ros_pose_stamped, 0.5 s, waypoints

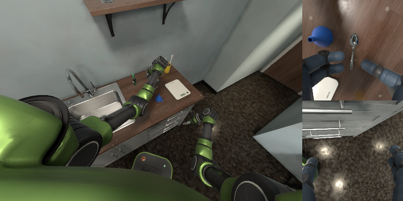R 550 -229 835, 39 6 -92, 68 -69 25, 126, tips 0 -75 146, 12 74 147, -12 74 147. L 701 187 1036, -12 3 -99, 45 89 -3, 26, tips 0 23 129, 12 -21 131, -12 -21 131. Camera 103 19 1701, 53 15 -84, 28 -96 0
right_pose: {position: {x: 0.5499, y: -0.2287, z: 0.8354}, orientation: {x: 0.897, y: 0.392, z: 0.197, w: 0.053}}
right_gripper: {position: 0.1261}
right_thumb: {thumb_x: 0.0000, thumb_y: -0.0748, thumb_z: 0.1456}
right_index: {index_x: 0.0115, index_y: 0.0736, index_z: 0.1467}
right_middle: {middle_x: -0.0115, middle_y: 0.0736, middle_z: 0.1467}
left_pose: {position: {x: 0.7013, y: 0.1869, z: 1.0359}, orientation: {x: -0.230, y: -0.971, z: 0.001, w: 0.061}}
left_gripper: {position: 0.0263}
left_thumb: {thumb_x: 0.0000, thumb_y: 0.0225, thumb_z: 0.1294}
left_index: {index_x: 0.0115, index_y: -0.0209, index_z: 0.1305}
left_middle: {middle_x: -0.0115, middle_y: -0.0209, middle_z: 0.1305}

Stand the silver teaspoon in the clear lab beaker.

right_pose: {position: {x: 0.5495, y: -0.2286, z: 0.7049}, orientation: {x: 0.897, y: 0.393, z: 0.197, w: 0.053}}
left_pose: {position: {x: 0.7007, y: 0.1868, z: 1.0355}, orientation: {x: -0.230, y: -0.971, z: 0.001, w: 0.061}}
left_gripper: {position: 0.0261}
left_thumb: {thumb_x: 0.0000, thumb_y: 0.0223, thumb_z: 0.1299}
left_index: {index_x: 0.0115, index_y: -0.0214, index_z: 0.1307}
left_middle: {middle_x: -0.0115, middle_y: -0.0214, middle_z: 0.1307}
